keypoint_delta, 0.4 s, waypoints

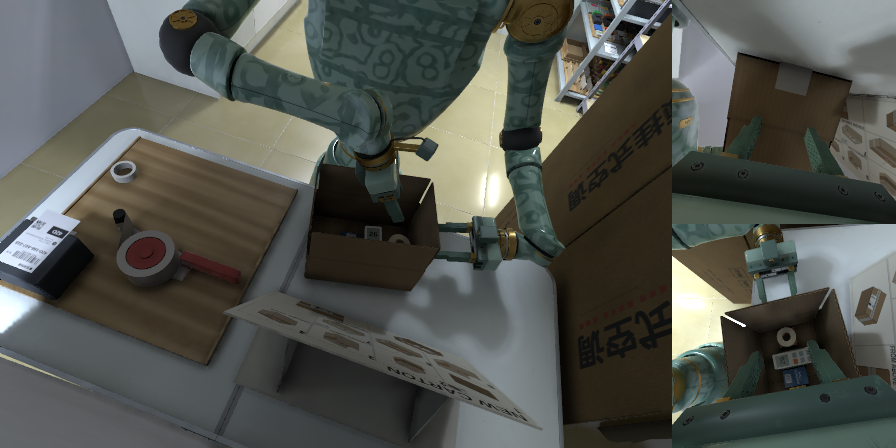R 181 521 417, 49 87 -5, -8 -1 -100, 63. L 303 632 404, -97 20 11, -11 1 -99, 60. Base. Camera 723, 10 82 56, 99 -12 0

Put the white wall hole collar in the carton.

R364472511476510505477512505 L500500500500500500500500500 B500500500
